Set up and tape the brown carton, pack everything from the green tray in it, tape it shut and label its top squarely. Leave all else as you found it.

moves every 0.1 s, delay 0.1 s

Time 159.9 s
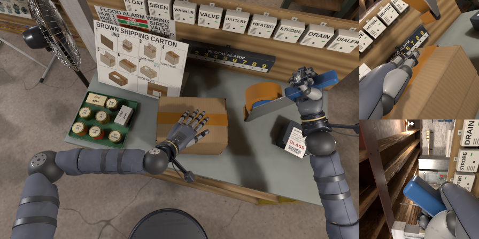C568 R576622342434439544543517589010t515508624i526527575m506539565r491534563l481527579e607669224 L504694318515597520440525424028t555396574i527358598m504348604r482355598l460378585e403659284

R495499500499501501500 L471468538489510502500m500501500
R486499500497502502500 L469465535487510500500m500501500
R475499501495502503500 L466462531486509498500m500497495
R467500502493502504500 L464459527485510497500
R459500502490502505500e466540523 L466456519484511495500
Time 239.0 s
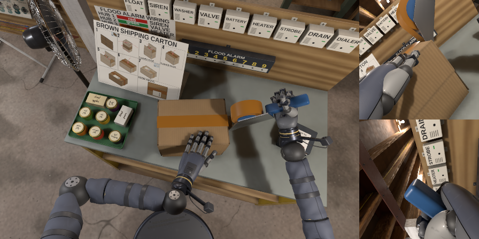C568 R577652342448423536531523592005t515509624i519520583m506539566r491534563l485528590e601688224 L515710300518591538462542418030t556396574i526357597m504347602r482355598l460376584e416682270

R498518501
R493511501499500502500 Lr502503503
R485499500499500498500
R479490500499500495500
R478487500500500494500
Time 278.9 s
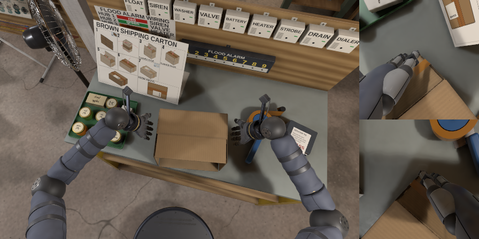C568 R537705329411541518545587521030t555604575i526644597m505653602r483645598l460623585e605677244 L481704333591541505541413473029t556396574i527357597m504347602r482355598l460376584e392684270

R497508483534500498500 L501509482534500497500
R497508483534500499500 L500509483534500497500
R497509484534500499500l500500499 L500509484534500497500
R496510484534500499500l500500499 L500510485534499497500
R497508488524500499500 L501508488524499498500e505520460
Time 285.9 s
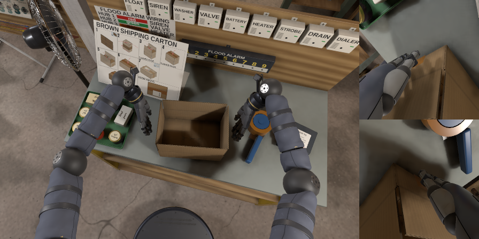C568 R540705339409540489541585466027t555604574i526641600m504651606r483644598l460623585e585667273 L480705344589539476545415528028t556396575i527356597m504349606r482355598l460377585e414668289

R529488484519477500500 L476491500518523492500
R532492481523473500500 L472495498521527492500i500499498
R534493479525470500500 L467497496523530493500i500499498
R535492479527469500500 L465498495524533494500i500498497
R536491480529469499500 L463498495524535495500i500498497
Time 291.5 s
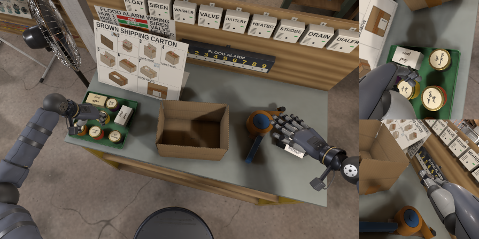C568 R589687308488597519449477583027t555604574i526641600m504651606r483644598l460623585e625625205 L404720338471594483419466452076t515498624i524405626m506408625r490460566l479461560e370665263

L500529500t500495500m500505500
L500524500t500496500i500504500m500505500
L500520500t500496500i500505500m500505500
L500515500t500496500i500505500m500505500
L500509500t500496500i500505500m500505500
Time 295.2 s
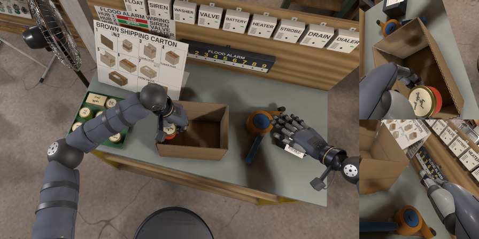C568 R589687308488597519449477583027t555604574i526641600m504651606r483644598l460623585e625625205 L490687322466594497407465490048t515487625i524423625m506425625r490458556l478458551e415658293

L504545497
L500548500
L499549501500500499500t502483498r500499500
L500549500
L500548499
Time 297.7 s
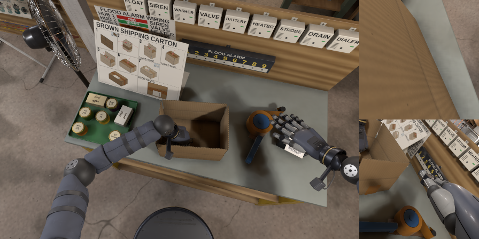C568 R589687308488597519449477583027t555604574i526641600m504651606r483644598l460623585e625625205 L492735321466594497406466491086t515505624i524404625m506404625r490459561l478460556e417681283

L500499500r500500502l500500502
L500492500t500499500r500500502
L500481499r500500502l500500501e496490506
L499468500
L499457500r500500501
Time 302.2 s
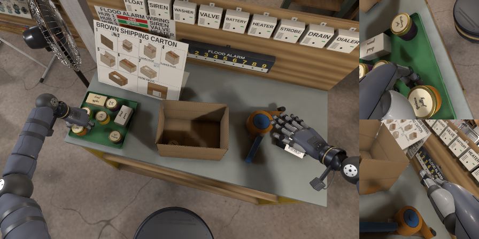C568 R589687308488597519449477583027t555604574i526641600m504651606r483644598l460623585e625625205 L385736343466594500406466499054t515490625i524419625m506422625r490460566l479461560e377668269

Lt500494499i499504500m500503499r500500499l500500499
Lt500487499i499507500m500506499r500500497l501500497
Lt501482498i499509499m500508498
Lt501484499r500500497l501499497
Lt501482498i499510499m500511498r500500497l501499497
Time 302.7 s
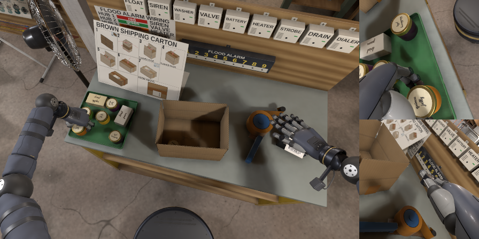C568 R589687308488597519449477583027t555604574i526641600m504651606r483644598l460623585e625625205 L385736343466594500406466499050t515487624i524421625m506423625r490460563l479461557e377668269

L500499500
L500494500r500500497l500500498
L500487500m500511497r500499497l500500498
L504475500
L509464501r500499498l500499498
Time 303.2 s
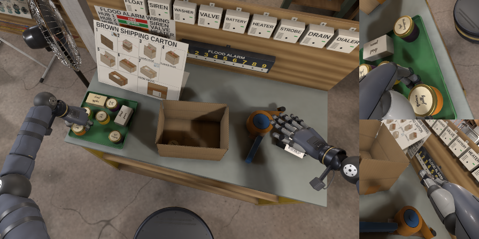C568 R589687308488597519449478583027t555604574i526641600m504651606r483644598l460623585e625625205 L385732343466594500406466499047t515486624i523423625m506425625r490460559l479460553e376667269

L521459502
L532460503500501500500
L544461504r499499499l500499499
L551461504499501500500
L556462504499501500500e516490519
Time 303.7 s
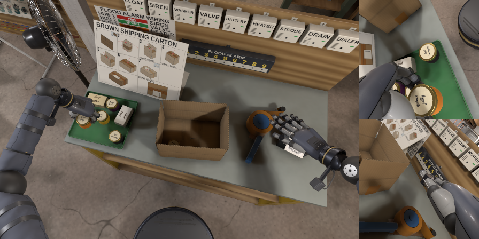C568 R589687308488597519449478583027t555604574i526641600m504651606r483644598l460623585e625625205 L402711344465594501406465500047t515486624i523423625m506425625r490459557l478459552e375662271

L561463503500502500500r500499499e520489521
L565466500500502499500e525492523
L567469498500502499500e530493524
L569473497e534493524
L571476496500502500500
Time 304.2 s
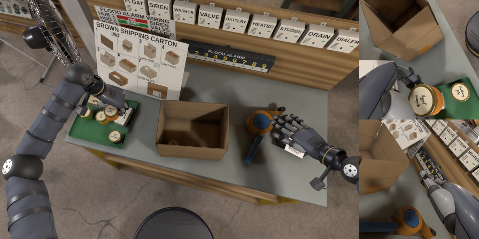C568 R589687308488597519449478583027t555604574i526641600m504651606r483644598l460623585e625624205 L436692344466594502406466503047t515486624i523423625m506425625r490458556l478458551e387657283

L571482493
L570485491500502500500
L567489489
L563493489500502499500
L555500489
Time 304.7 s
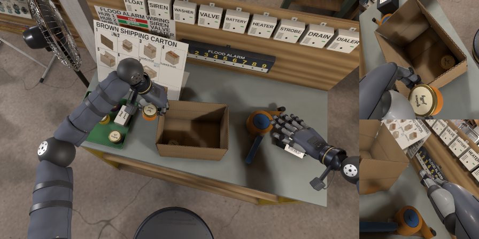C568 R589687308488597519449478583027t555604574i526641600m504651606r483644598l460623585e625624205 L474684340465594502406465506047t515486624i523423625m506425625r490458556l478458551e410654294

L546508490500501500500
L531521492e520506501
L516534496
L505543499
L500547499
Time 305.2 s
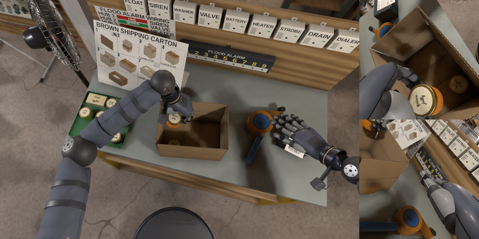C568 R589687308488597519449477583027t555604574i526641600m504651606r483644598l460623585e625625205 L493695336465594503407465508047t515486624i523423625m506425625r490458556l478458551e425657295

L499549500
L500549500
L500549499
L500547499
L500539500
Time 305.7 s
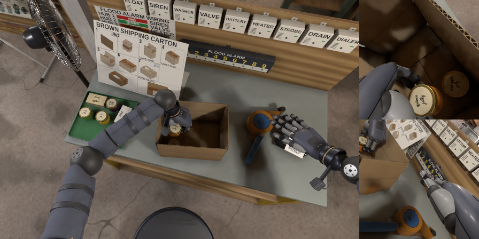C568 R589687308488597519449477583027t555604574i526641600m504651606r483644598l460623585e625625205 L493722336465594502407465508047t515486624i523423625m506425625r490458556l478458551e426670291

L500530500
L499520499
L500512499
L500506500
Lt500482498i500507499m500507498r500499500
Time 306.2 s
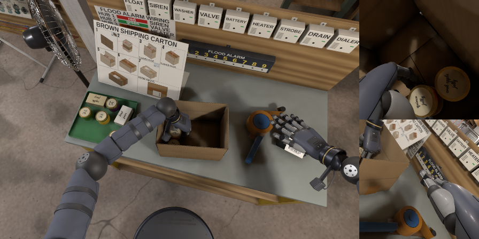C568 R589687308488597519449477583027t555604574i526641600m504651606r483644598l460623585e625624205 L493734336466594503406466508047t515488624i523424625m506427625r490458556l478458551e428675288

hold
hold
Lt501490500i499503500m500503500
Lt501500500i499500500m500500501r500501500
Lt501501500i499498500m500498500
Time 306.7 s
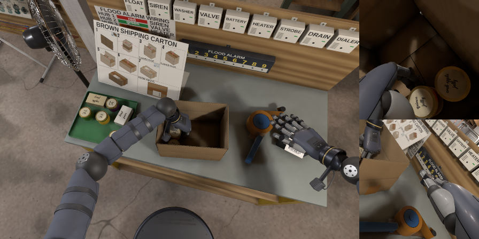C568 R589687308488597519449477583027t555604574i526641600m504651606r483644598l460623585e625625205 L493734336466594503406466508048t514489625i524425625m506427624r490457556l478458551e428676288

Lt501502500i500497500m500497500
Lt500502500i500496500m500495500
Lt500505499i500490500m500489500r500501502l500501501
Lt500514499i500482500m500481500r500503503l500500503
Lm500483500r500501506l500501503
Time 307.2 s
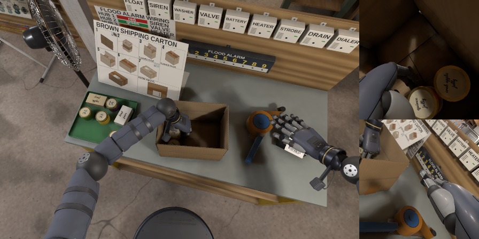C568 R589687308488597519449477583027t555604574i526641600m504651606r483644598l460623585e625625205 L493735336466594503406466508063t515495624i524416625m506418625r490459557l478459552e428676288

Lt501506500i500491500l501503504
Lr500500503l501502505
Lr500500502
Lt500498500r500500502
Lr500500502l500500502
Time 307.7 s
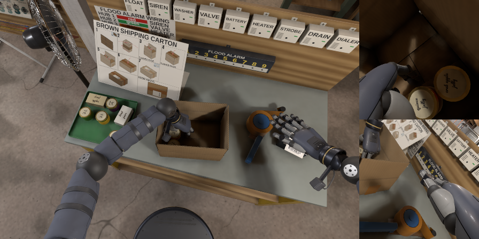C568 R589687308488597519449477583027t555604574i526641600m504651606r483644598l460623585e625625205 L493735336466594503406466508084t515503624i524404625m506404625r490460563l479461558e428676288

Lr500500502
L500494500r500500502
L500484500e495492504
L499471500e492487506
L499460500e493483508
L500452500
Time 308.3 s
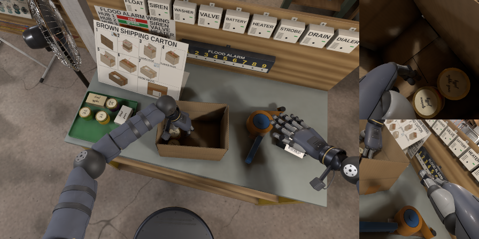C568 R589687308488597519449477583027t555604574i526641600m504651606r483644598l460623585e625625205 L493728336466594503406466508083t515502624i524404625m506404625r490460566l478461560e427673289

L500450500
L500451500
L499451500
L498453500500499500500
L495456501500496500500
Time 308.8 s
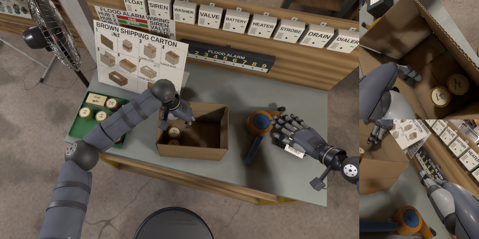C568 R589687308488597519449477583027t555604574i526641600m504651606r483644598l460623585e625625205 L493701336466594503406466508083t515502624i524404625m506404625r490460566l478461560e425662294

L489464502499488499500
L480476504499478498500
L470487505499469497500
L463493506499463496500e460503491
L458499505499458496500e457507487
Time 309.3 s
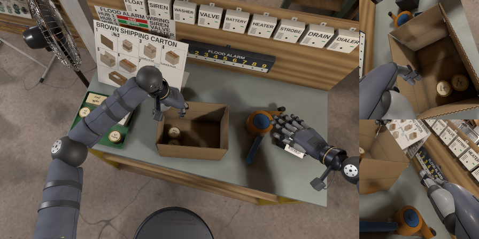C568 R589687308488597519449477583027t555604574i526641600m504651606r483644598l460623585e625625205 L484685337469595492408468478083t515502624i524404625m506404625r490460566l478461560e416657294

L454504504499456496500
L452509503500454495500
L451515501500453495500
L449522497500454495500
L448528495500454496500
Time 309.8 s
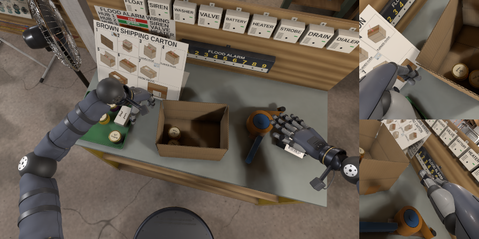C568 R589687308488597519449477583027t555604574i526641600m504651606r483644598l460623585e625625205 L460688339494597475452475416083t515502624i524404625m506404625r490460566l478461560e392663284

L449534493500456496500
L451538491500458496500
L454541488500460496500
L457543487500463496500e477509465
L468534489500472498500
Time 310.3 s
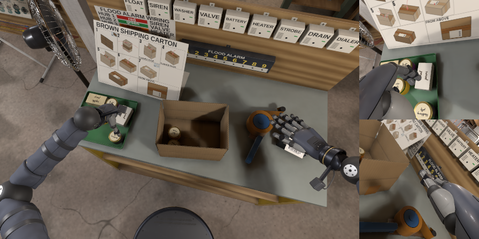C568 R589687308488597519449477583027t555604574i526641600m504651606r483644598l460623585e625625205 L434707335521596482527477407083t515502624i524404625m506404625r490460566l478461560e374672264

L485516495500487499500
L498503499500497500500
hold
hold
hold
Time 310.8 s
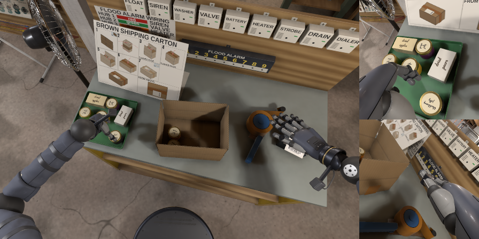C568 R589687308488597519449477583027t555604574i526641600m504651606r483644598l460623585e625625205 L426716332527596489549476416083t515502624i524404625m506404625r490460566l478461560e370673257

L499513500t500493500i500504500m500505500
L499527500i500505500m500506500
L500532500t500493500i500505500
L500530500t500493500i500505500m500505500
L500526500t500494500i500505500m500505500
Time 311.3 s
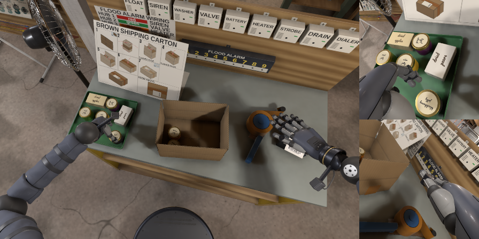C568 R589687308488597519449477583027t555604574i526641600m504651606r483644598l460623585e625625205 L425725332527596488549476416072t515496624i524408625m506410625r490460566l478461560e371676256

L500521500t500494500i500505500m500505500
L500515499t500495500i500505500m500505500
L500510500t500495500i500505500m500505500
L500505500t499500500i500505500m500505500
Li500505500m500505500
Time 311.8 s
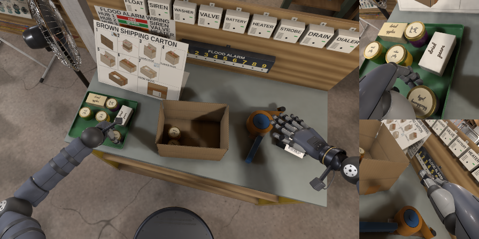C568 R589687308488597519449477583027t555604574i526641600m504651606r483644598l460623585e625624205 L426735332527596488549476416057t515488624i524416625m506417625r490460566l478461560e373680254

Li500505500m500504500
Li500505500m500504500
Li500505500m500499500
Li500505500
Lt500498500i500501500m501500500
Lt501491500i500502500m500504500r500500499l500500499
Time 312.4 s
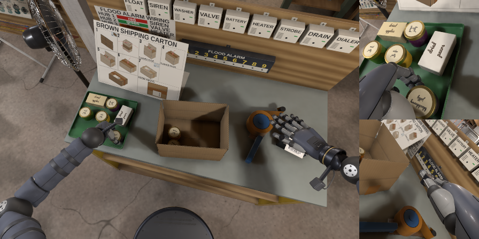C568 R589687308488597519449477583027t555604574i526641600m504651606r483644598l460623585e625625205 L426736332527596488549476416053t514490624i524424626m506420625r490460566l478461560e373680254

Lt501484499i499505499m500508499r500500497l501500497
Lt502481498i499508498m500508498
Li499509498m500508498r500500497l501499497
L500499500t501482498i499510499m500509498r500500497l501500497
L500494500i499510499l501500498
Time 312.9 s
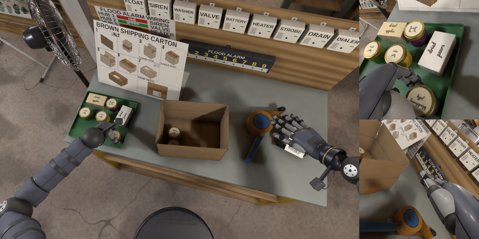C568 R589687308488597519449477583027t555604574i526641600m504651606r483644598l460623585e625625205 L426736332527596488549476416048t515486624i524424625m506423625r490460562l479461556e373680254

L501487500r500500497l500500498
L503474500500501500500r500500497l500500498
L507462500499504500500
L517457499498509501500r500499498l500499498e501486516
L528457497497513501500e507487522
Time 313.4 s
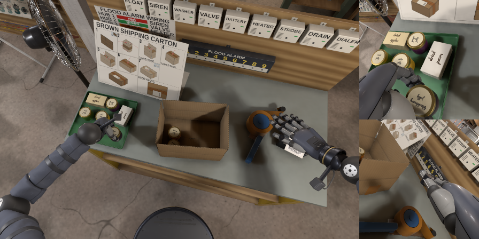C568 R589687308488597519449477583027t555604574i526641600m504651606r483644598l460623585e625625205 L428723332526595486546475415048t515486624i524424626m506423625r491460558l479461553e372677256

L537456496496517501500
L543454495495521501500r499499499l500499499
L548453494495524500500
L551453492496526499500
L555456491497528499500r500499499l500499499
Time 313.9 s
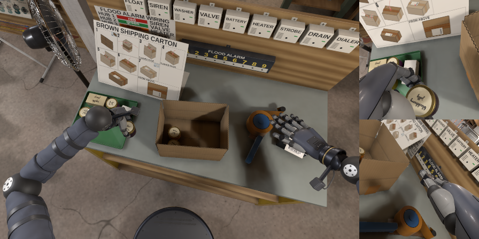C568 R589687308488597519449478583027t555604574i526641600m504651606r483644598l460623585e625625205 L450698328517594471512469406048t515486624i524424626m506423625r490458557l478459551e381671271

L558460490498531498500
L562467490499533497500
L564475490500534496500
L564486491502533496500
L562496492503532496500
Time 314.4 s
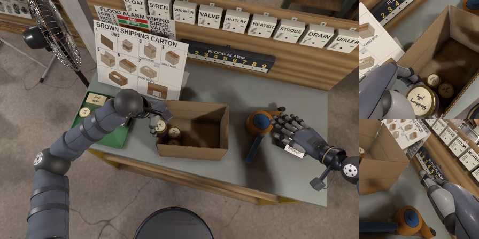C568 R589687308488597519449478583027t555604574i526641600m504651606r483644598l460623585e625625205 L483680323500593464454468417048t515486624i524424626m506423625r490458556l478458551e403664288

L555507494504529496500
L545517496504524496500
L529529498503516497500e516511498
L515540499502508498500e505516494
L505547500501503499500
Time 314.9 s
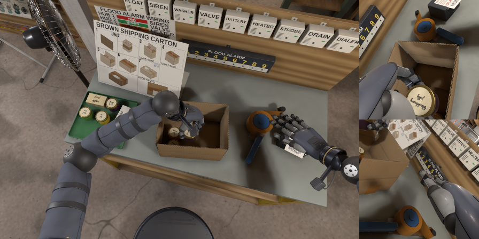C568 R589687308488597519449477583027t555604574i526641600m504651606r483644598l460623585e625625205 L507689320490595472421475444048t515486624i524424626m506423625r490458556l478458551e423665292

L500549500
L499550500
L499550500
L499549500
L499547500
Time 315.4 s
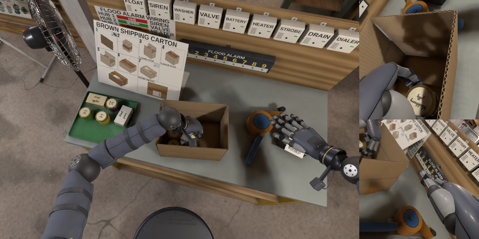C568 R589687308488597519449477583027t555604574i526641600m504651606r483644598l460623585e625624205 L507717321490595472420475445048t515486624i524424626m506423625r490458556l478458551e422677286

L500539500
L500531499
L500520499
L500512499
L500505500
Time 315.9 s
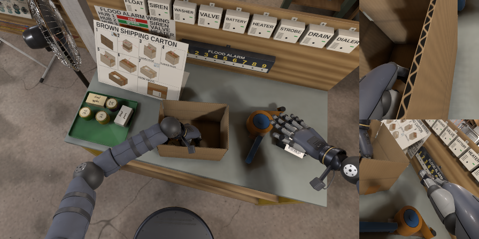C568 R589687308488597519449477583027t555604574i526641600m504651606r483644598l460623585e625624205 L507734320490596472420476445048t515486624i524424626m506423625r490458556l478458551e423685281

hold
hold
L500500500t500487499i499508499m500507499r500499500
Lt500496500i500503500m500502500r500499500
Lt500501500i500499500m500499500r500501500
Lt500502500i500498500m500498500r500501500
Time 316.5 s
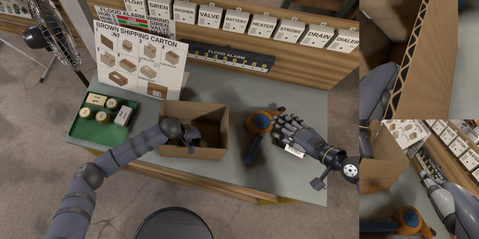C568 R589687308488597519449477583027t555604574i526641600m504651606r483644598l460623585e625624205 L507735320490596472420476445049t514487625i524423626m506422626r490457556l478458551e423685281

Lt500503500i500497500m500497500
L499499500t500504500i500496500m500496500
Lt501511500i500487500m500489500r500500503l500502504
Lt501513500i500483500m500485500r500501504l500501503
Lm500487500r500501507l501502506
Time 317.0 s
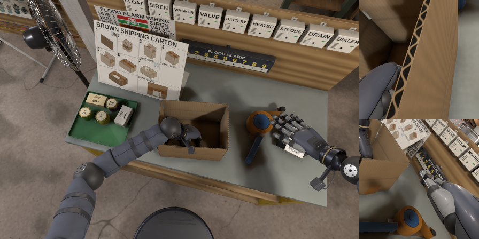C568 R589687308488597519449477583027t555604574i526641600m504651606r483644598l460623585e625624205 L507735321490596472420476445067t515496625i524413626m506414626r490458558l478459553e423685281

Li500494499l500501503
Lr500501504l500500503
Lr500500502l500500502
L500498500r500500502
L500489500r500500502
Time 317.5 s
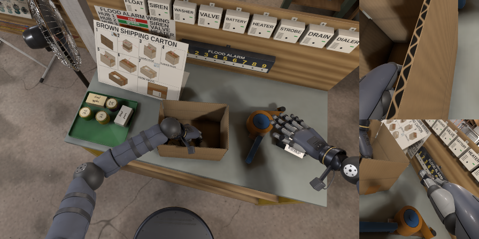C568 R589687308488597519449477583027t555604574i526641600m504651606r483644598l460623585e625624205 L507735321490596472420476445084t515503625i524404625m507404626r490460564l478460558e423685281

L500478500l501500501
L500465500
L500454500e496481513
L500450500l500501501
L500450500
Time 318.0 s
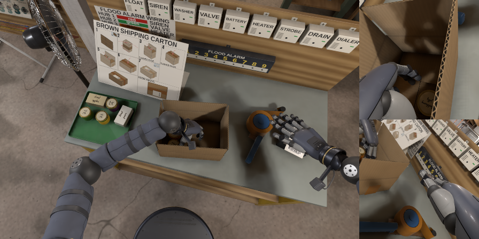C568 R589687308488597519449477583027t555604574i526641600m504651606r483644598l460623585e625625205 L507718321490596473420476444084t515503625i524404625m507404626r490460566l479460559e422680285

L500451500
L499452500
L495454503500497500500
L489458507500493500500
L475468516500486501500
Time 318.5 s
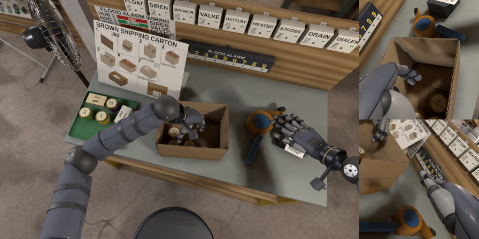C568 R589687308488597519449477583027t555604574i526641600m504651606r483644598l460623585e625625205 L506692321491596473422476442084t515503625i524404625m507403626r490460566l479461560e422669291

L460479525501478501500
L446489529502472501500
L436497530502468501500
L430505529502467501500e455500485
L427511526502468502500e455501481
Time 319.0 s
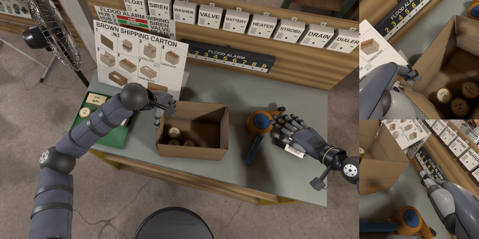C568 R589687308488597519449477583027t555604574i526641600m504651606r483644598l460623585e625625205 L480684336503596474459478412084t515503625i524404625m506403626r490460566l479461560e407664290

L425518523502469502500e458504477
L425524520502471502500e461505475
L427530519501473502500
L430533518501474502500
L434535517502476502500
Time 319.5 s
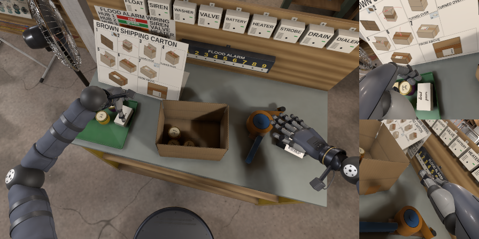C568 R589687308488597519449477583027t555604574i526641600m504651606r483644598l460623585e625625205 L440696348513597481513480403084t515503625i524404625m506403626r490460566l479461560e385666277

L438537515502478502500
L442537513501479502500
L450534511501482502500
L471521507501490501500
L491507502
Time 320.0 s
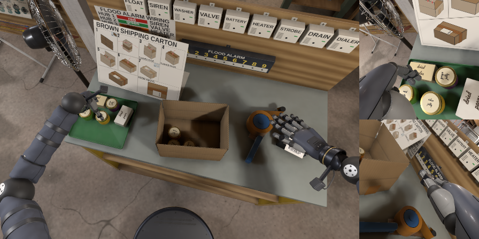C568 R589687308488597519449477583027t555604574i526641600m504651606r483644598l460623585e625625205 L409715356516598489549482415084t515503625i524404625m506403626r490460566l479461560e377671268

hold
hold
L501499500500500500500
hold
L500507501t500496500i500506500m500504500
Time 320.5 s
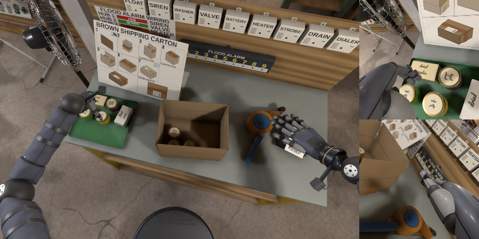C568 R589687308488597519449477583027t555604574i526641600m504651606r483644598l460623585e625625205 L408716356516598490550483415084t515503625i524404625m506403626r490460566l479461560e377671267

L500520500
L501529499t500496500i500506500m500504500e503507498
L500531500t500496500i500506500m500505500
L500528500t500496500i500506501
L500524499t500496500i500506500m500505500
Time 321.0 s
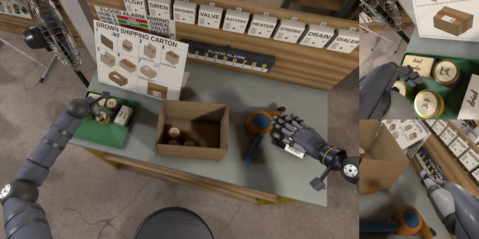C568 R589687308488597519449477583027t555604574i526641600m504651606r483644598l460623585e625624205 L408728356516598489550482415071t515498625i524413625m506410626r490460566l479461560e378674266

L500519499t500496500i500505500m500505500
L500513500t500496500i500504500m500505500
L500508500t500496500i500505500m500505500
Lt500496500i500505500m500505500
Lt500496500i500505500m500505500
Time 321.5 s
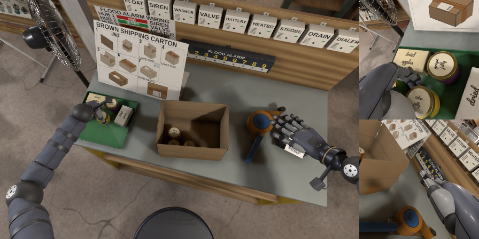C568 R589687308488597519449477583027t555604574i526641600m504651606r483644598l460623585e625624205 L408736356517598489550483415058t515492625i524421625m506417626r490460566l479461560e380678265

Lt500496500i500505500m500506500
Lt500496500i500505500m500506500
Lt499500500i500501500m500506500
Li500501500m500501500
Lt500493499i499504499m500503498r500500499l500499499
Lt501485499i499507499m500505498r500500497l501500498
